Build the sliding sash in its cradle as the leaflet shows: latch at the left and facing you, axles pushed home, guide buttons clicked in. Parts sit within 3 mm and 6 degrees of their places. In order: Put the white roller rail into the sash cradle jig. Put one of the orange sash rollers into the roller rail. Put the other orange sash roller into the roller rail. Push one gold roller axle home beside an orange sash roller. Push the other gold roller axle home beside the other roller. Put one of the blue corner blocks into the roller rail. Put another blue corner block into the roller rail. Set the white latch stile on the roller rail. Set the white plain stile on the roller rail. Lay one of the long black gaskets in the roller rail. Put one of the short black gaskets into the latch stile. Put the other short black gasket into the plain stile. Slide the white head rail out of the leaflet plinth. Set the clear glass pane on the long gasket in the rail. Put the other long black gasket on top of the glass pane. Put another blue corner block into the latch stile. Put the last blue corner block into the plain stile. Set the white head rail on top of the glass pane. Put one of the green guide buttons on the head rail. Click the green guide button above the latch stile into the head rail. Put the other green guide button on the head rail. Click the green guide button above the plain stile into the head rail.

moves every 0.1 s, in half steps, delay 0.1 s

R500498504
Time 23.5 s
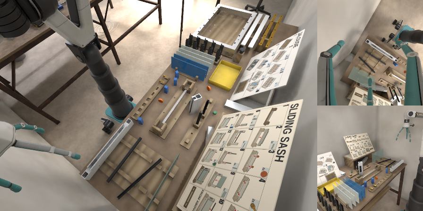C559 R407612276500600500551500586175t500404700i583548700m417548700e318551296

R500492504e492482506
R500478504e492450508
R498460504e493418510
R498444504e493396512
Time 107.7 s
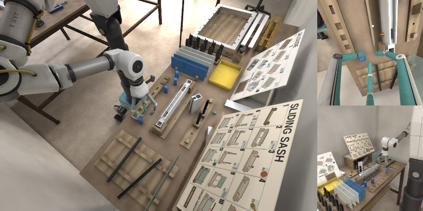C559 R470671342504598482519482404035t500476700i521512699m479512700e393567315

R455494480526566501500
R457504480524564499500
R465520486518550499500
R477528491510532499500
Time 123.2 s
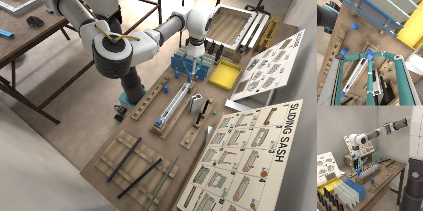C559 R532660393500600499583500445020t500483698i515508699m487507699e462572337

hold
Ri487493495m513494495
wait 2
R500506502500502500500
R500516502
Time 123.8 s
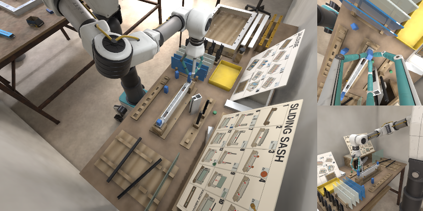C559 R532660393500600499583500445020t500483698i515508699m487508699e462572337

R498526502500502500500
R498530502
R498534502
R498534502
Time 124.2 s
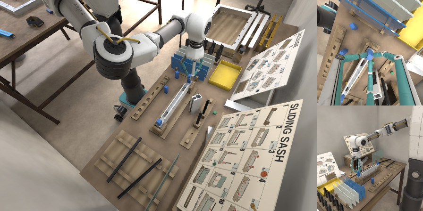C559 R532664393500600499583500444020t500483698i515508699m487508699e462575338

R498526502
hold
hold
hold
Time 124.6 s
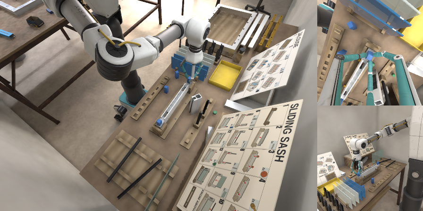C559 R532669392500600499583500444020t500483698i515508699m487508699e461577339

Rt500504499i493497498m506496498
Rt500499500i500500501m500500501
Ri501500500m499501500
Rt500499500i502501500m499501500
Rt500498500m499501499
Rt500498500i502501500m498501500
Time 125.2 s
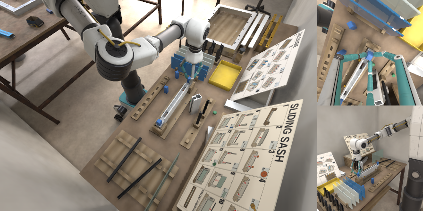C559 R532669392500600499583500444024t500481698i517509699m485509699e461577339

Rt500498500
Rm497502500
Rt500499500i501501500m497502500
Rt500499501i501501500
Rt500498501
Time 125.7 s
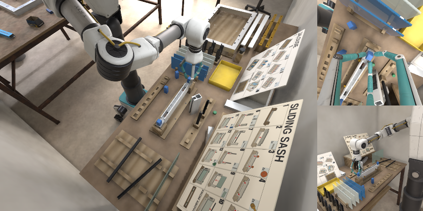C559 R532669392500600499583500444032t500477699i519511699m481511699e461577339

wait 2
R500476502500502500500t500494500i505503500m495503500
R500452496500504500500t500492500i507504500m493504500
R502432470500512500500e489460475
R505428440500524500500
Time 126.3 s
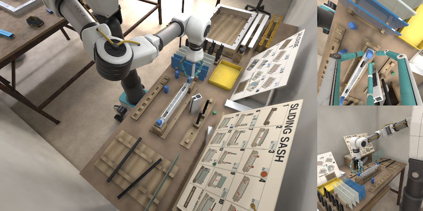C559 R532664392500600499582500443045t500471700i524514699m476514699e461576338

R507434409500536500500
R508444391500544500500
R510450383500546500500
R509452381500548500500
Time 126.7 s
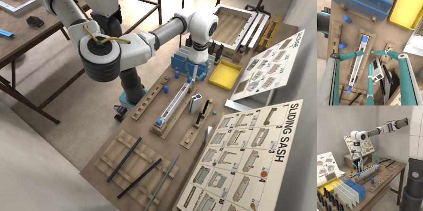C559 R534653374500600500565500424048t500469700i526515699m474515699e454568330

R510458383500546500500e464472470
R508470393500544500500e469476476
R506496424500530500500
R504518456498518500500
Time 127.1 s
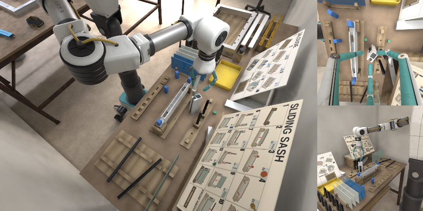C559 R536648355500600501544500410048t500469700i526515699m474515699e449564326

R501524484
hold
hold
hold
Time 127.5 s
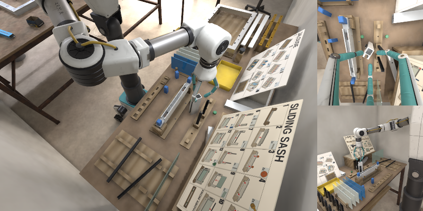C559 R536651352500600500541500409048t500469700i526515699m474515699e449566326

hold
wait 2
R498516506
R498532508
R498546508
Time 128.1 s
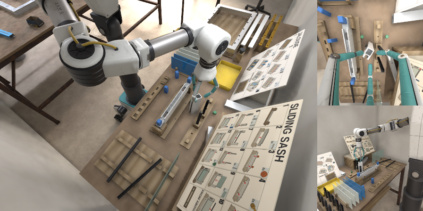C559 R536653352500600500541500409048t500469700i526515699m474515699e449567326

R498544504
R498530502500500498500
R498514502
hold
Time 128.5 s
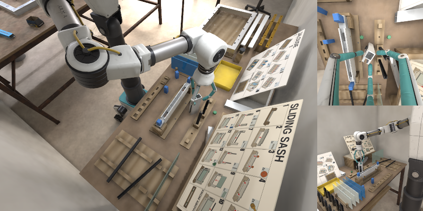C559 R536660353500600500541500409048t500469700i526515699m474515699e449570327

hold
hold
Rt500506500i496498500m504497500
Rt500511500i491495500m509494500
R500498502t500512500i490494500m510494500
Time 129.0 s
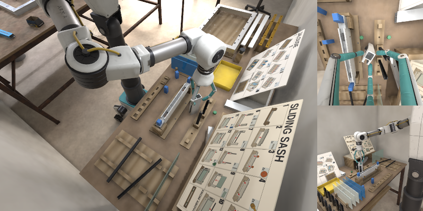C559 R536660353500600500541500409039t500475700i523513699m478513699e449570327

Rt500505500i491495500m509495500
R500498502t500505498i497497498m503497498
Rt500510496i492493496m507493496
Rt500516494i488490494m511490494
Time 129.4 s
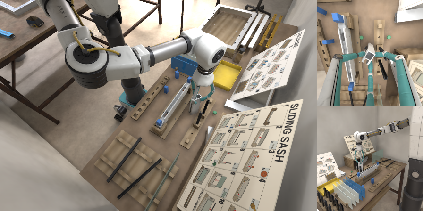C559 R536660353500600500541500409030t500477699i517512699m483512699e449570327

R498496502500500500500t500515495i489489495
Rt500516496i490488496m511488496
Rt500515496i493488497m508488497
Ri493487497
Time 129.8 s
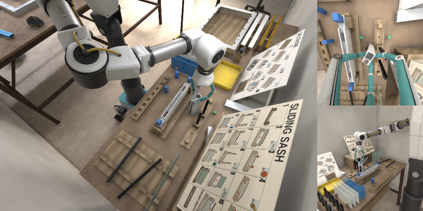C559 R536660352500600500541500409026t500477699i514511698m486511698e448570327

Ri494487497m506488497
hold
hold
R500476504i495488497m505487497
R500450504
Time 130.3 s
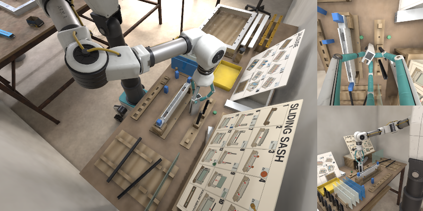C559 R536660352500600500541500409026t500477699i514510698m486510698e448570327

R500420508500498500500e499460488
R497402518500494500500i489491495m512492495
R496394538502486502500
R493398560502476502500
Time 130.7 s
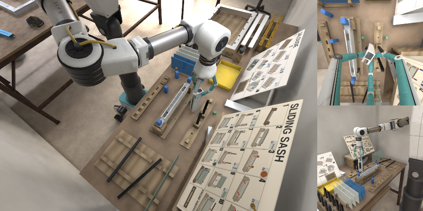C559 R536647354501600500543500410025t500477699i513511698m488511698e448565326

R491412583502466502500m506490497
R489426599502460502500
R490436611504456504500i493490497m504489498e539472518
R490442615504454504500e543472522
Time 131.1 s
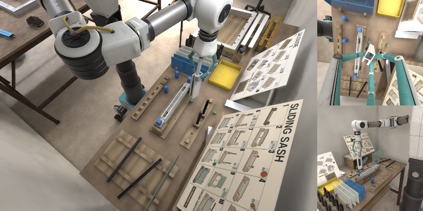C559 R534631370500600502563502422023t500477699i511511697m490511697e453558327

R490448615504454504500i492491497m508491497
R488460609502456504500
R491490583502468502500
R495520550502480502500
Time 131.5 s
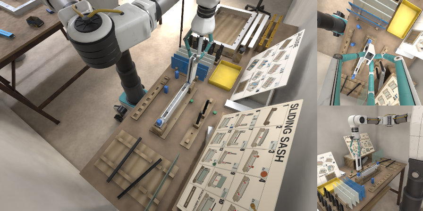C559 R532624387497600503579504439022t500477699i510511697m490511697e459554330

R495530522
hold
hold
hold
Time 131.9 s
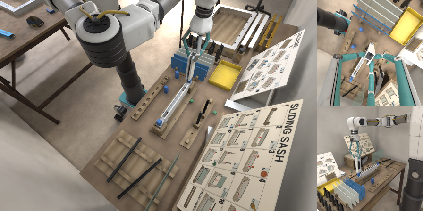C559 R532628391496600503583505444022t500477699i510511697m490511697e462557333

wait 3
R500500500498502498500
R500502500496502498500
R500502500
hold
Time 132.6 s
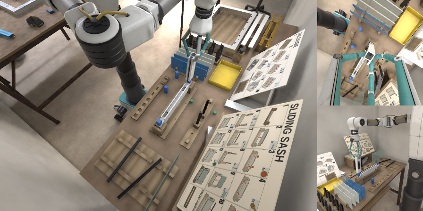C559 R532629390497600502582504443022t500477699i510511697m490511697e462557332

hold
hold
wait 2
Rm506490496
hold
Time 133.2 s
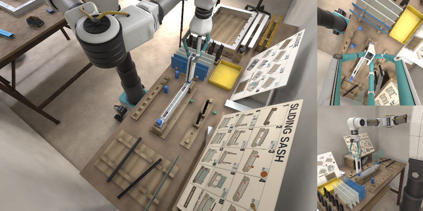C559 R532629390497600502582503443022t500477699i510511697m490511697e462557332

hold
R498504506500502500500
R498510508
R498518506
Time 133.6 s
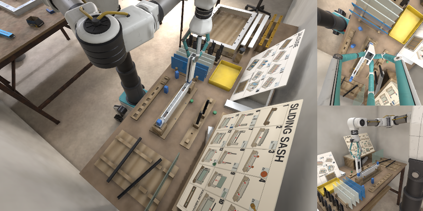C559 R532630391497600502582504443022t500477699i510511697m490511697e462557333

R498520504
R498528502
R500538502502500500500
R502542500i497490498m504491498
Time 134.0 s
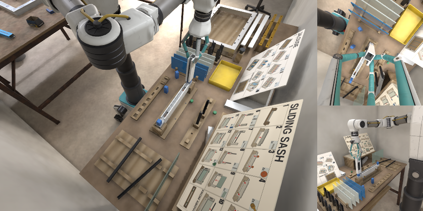C559 R532634391497600503582504443020t500477699i507511696m492511696e462560333

R500534502
R498524502
hold
Ri498490498m501490499
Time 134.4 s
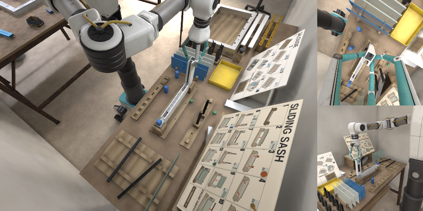C559 R532638391498600503582504443019t500477699i506511696m494511695e461562333

Ri497491497m502491498
hold
hold
hold
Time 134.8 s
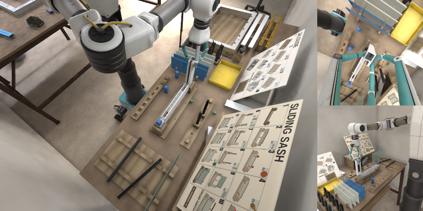C559 R532639391498600503582504443019t500477699i506511696m495511695e461563333

R498492500
R498482500
R498472502
R498464504
R498464504e502474496
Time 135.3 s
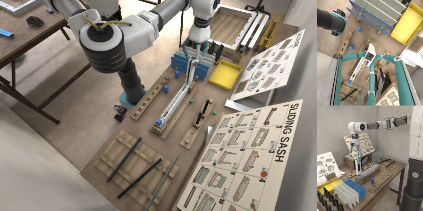C559 R532635391497600503582504443019t500477699i506511696m494511695e461561333

R498464504e502474496
R500464502
R498466504
hold
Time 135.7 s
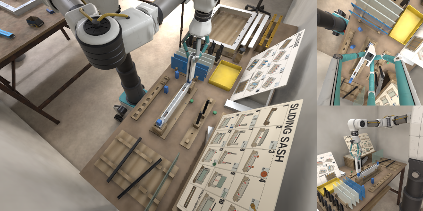C559 R532631390498600503582504443019t500477699i506511696m494511695e461558332

R498486504
hold
hold
hold
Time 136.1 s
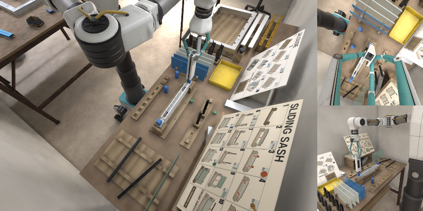C559 R532628391498600503582504443019t500477699i506511696m494511695e461556332

R500498504
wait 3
R498504502502500502500
R498510500
R498516498504500502500
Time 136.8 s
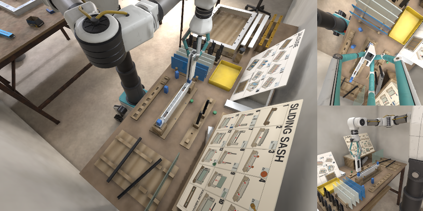C559 R532629391497600504582505443019t500477699i506511696m494511695e462557332

R498516498504498502500
R498510500504498502500
hold
hold
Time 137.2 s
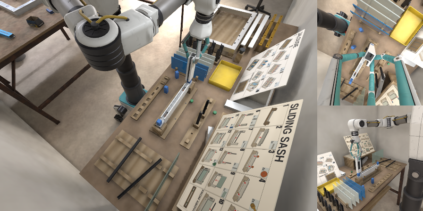C559 R532632390496600506582507443019t500477699i506511696m494511695e461558332

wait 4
R500504502
R500512502
R498518502
R498520504
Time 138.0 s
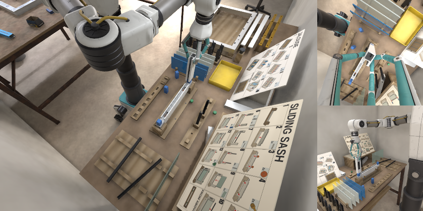C559 R532633390496600506582507443019t500477699i506511696m494511695e460560332

R498524504500502498500
R498528504
R498534504
R498534504
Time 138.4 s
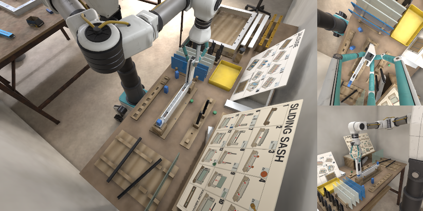C559 R532637390496600506582507443019t500477699i506511696m494511695e460562332

R500524504
hold
hold
R498502502
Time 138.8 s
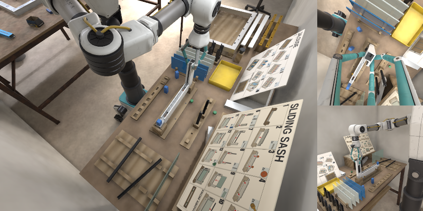C559 R532642390497600506582506443019t500477699i506511695m494511695e460564332

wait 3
Rt500508498i499496499m501495499
Rt500499500i500500501m500500501
Ri501500500m499500500
Rt500499500i502501500m498501500
Rt500499500i502501500m497501500
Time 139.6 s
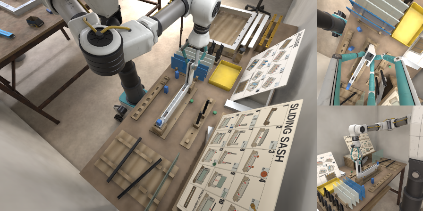C559 R532642390497600506582506443021t500475699i507512696m494512696e460564332

Rt500498500i503501500m497501500
R500498504t500493500i512504502m487504502
Ri514503503m486503503
Rt500497500i513502503m487502503
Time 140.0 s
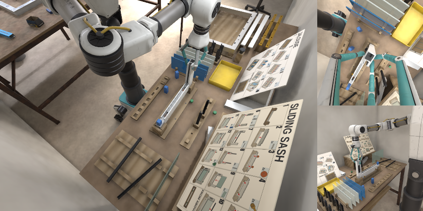C559 R532642390497600506582506443029t500472699i511513696m489513696e460564332

Rt500501500i507500502m493500502
Ri504500501m496500501
hold
Rm498500500
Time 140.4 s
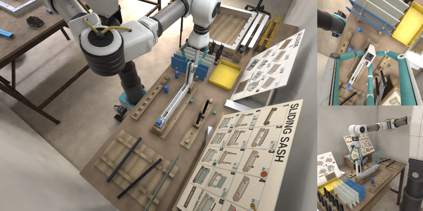C559 R532642390497600506582506443046t500470699i525515700m475515699e460564333

Ri501500500
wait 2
R498482502
R498464502
R498446502
R498436504
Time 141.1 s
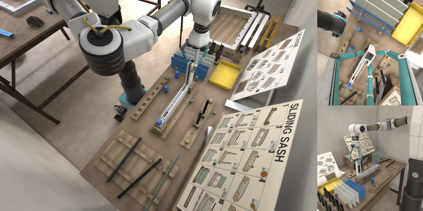C559 R532639390497600506582506443047t500470699i525515700m474515699e460562332

R500436504
R500438504e504462496
R500458502e500476496
Re500486498
